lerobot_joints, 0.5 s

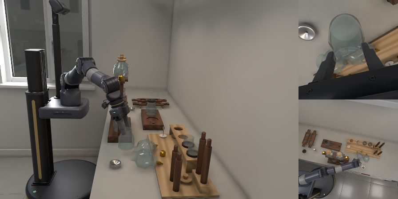R joints 61 70 22 14 72 -42, 454 -615 950, 33 -13 -93, 37 93 0, 53. Torso joints 493. Base. Camera 444 -1625 1399, 11 95 -28, 99 -10 5
{"j1.pos": 61.3, "j2.pos": 69.9, "j3.pos": 22.1, "j4.pos": 14.0, "j5.pos": 72.1, "j6.pos": -42.2, "grip.pos": 48, "t1.pos": 492.8, "forward.pos": 0.0, "left.pos": 0.0, "turn_left.pos": 0.0}

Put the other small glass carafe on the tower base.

{"j1.pos": 62.9, "j2.pos": 59.3, "j3.pos": 24.3, "j4.pos": 18.5, "j5.pos": 72.3, "j6.pos": -39.3, "grip.pos": 39, "t1.pos": 492.8, "forward.pos": 0.0, "left.pos": 0.0, "turn_left.pos": 0.0}
